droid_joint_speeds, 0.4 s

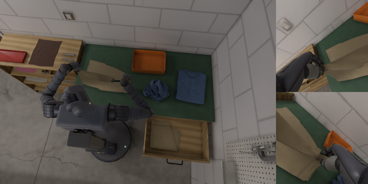R joints 14 36 -30 125 16 -88 43, 458 -193 946, -4 0 -100, 100 -2 -4, 0, tips 15 53 121, 20 69 126, 5 68 125, -13 63 121, -27 65 109. L joints 28 37 -23 123 33 -100 37, 495 225 1042, -7 0 -100, -100 1 7, 0, tips 17 -53 121, 22 -66 125, 4 -62 125, -13 -61 121, -28 -63 109. Torso joints 800. Base. Camera -186 -345 2361, 36 2 -93, 6 -100 0

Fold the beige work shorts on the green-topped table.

[0.12, -0.08, -0.02, -0.26, 0.07, 0.00, -0.07, 1.00, 0.000, 0.000, 0.000, 0.000, 0.000, 0.000, 0.000, 0.000, 0.000, 0.000, 0.000, 0.000, 0.000, 0.000, 0.000, 0.18, -0.16, -0.15, -0.49, -0.06, 0.19, -0.18, 1.00, 0.000, 0.000, 0.000, 0.000, 0.000, 0.000, 0.000, 0.000, 0.000, 0.000, 0.000, 0.000, 0.000, 0.000, 0.000, 0.000, 0.000, 0.000, 0.000]
